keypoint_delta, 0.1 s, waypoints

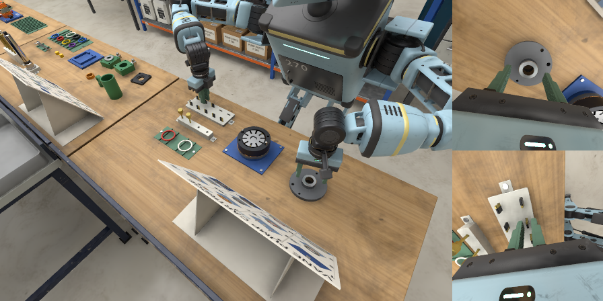R -136 669 829, 0 100 0, 63 0 78, 16. L 211 645 413, 0 100 -1, -94 0 35, 66. Base. Camera 1522, -5 77 63, 100 7 0

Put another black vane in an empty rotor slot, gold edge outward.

R500500500509499513489499488 L500500500 B500500500
